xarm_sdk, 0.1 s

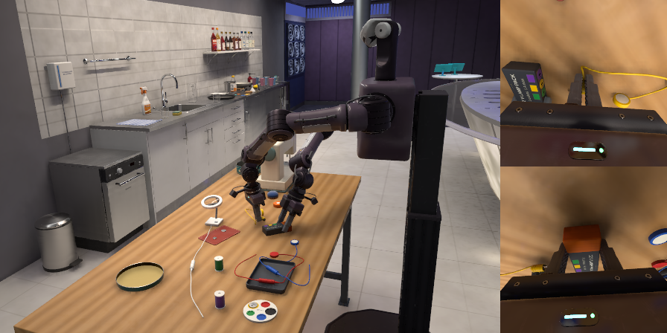R 416 105 819, 34 29 -89, -65 76 0, 47. L 529 76 829, -12 -10 -99, 65 -76 0, 5. Base. Camera -7 1547 1531, 34 -89 -29, -94 -35 -3
right.set_servo_cartesian([415.8, 104.7, 819.1, 180.0, 26.8, -139.4])
right.set_gripper_position(366)
left.set_servo_cartesian([529.3, 76.2, 829.2, -180.0, 8.8, 40.6])
left.set_gripper_position(39)
base.move(0.0, 0.0, 0.0)

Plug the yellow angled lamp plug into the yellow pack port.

right.set_servo_cartesian([415.7, 104.8, 819.1, 179.9, 26.7, -139.4])
right.set_gripper_position(290)
left.set_servo_cartesian([528.3, 76.3, 821.3, -180.1, 8.6, 40.5])
left.set_gripper_position(0)
base.move(0.1, 0.0, 0.0)
